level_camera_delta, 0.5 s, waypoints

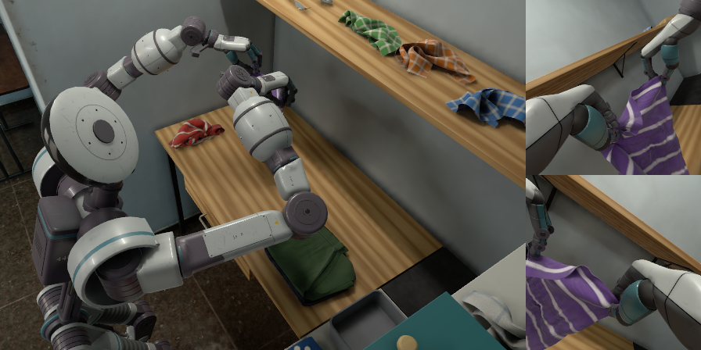R 89 872 1215, 36 90 23, 77 -43 47, 0, tips 21 51 152, 29 68 154, 6 67 154. L -20 868 1408, 50 86 -2, -86 50 5, 0, tips 21 -51 152, 30 -70 154, 5 -71 154. Base. Camera 2212, 2 71 70, 100 -2 0

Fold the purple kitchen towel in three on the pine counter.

R497493509501496497500t505527488i500482492m500492496 L496527495483498505500t504476490i499518493m501508496 B500500500
